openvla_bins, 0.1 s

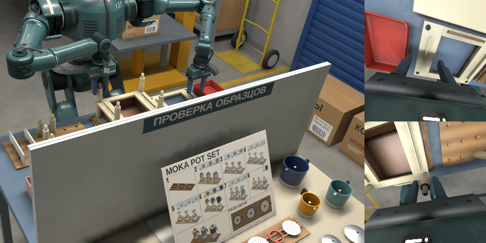R -326 -123 1687, -14 80 59, -80 26 -54, 36. L 60 -146 1952, -15 80 58, -80 25 -55, 64. Base. Camera 1067, 14 -80 -58

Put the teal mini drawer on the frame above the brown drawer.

131 116 118 127 127 129 83 128 128 128 128 128 128 149 128 128 128
